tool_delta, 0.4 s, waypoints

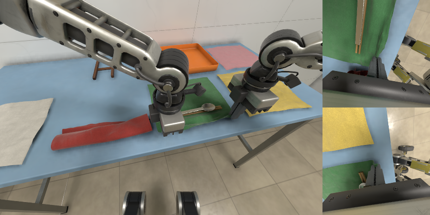R 238 319 251, 0 100 -1, 21 -1 -98, 2. L 15 331 200, -1 100 4, 22 4 -98, 2. Base. Head 0 49. Camera 344, 0 75 66, 100 0 0

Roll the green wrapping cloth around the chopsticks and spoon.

R500495492494500500501 L499495487490499500501 B500500500 E500500
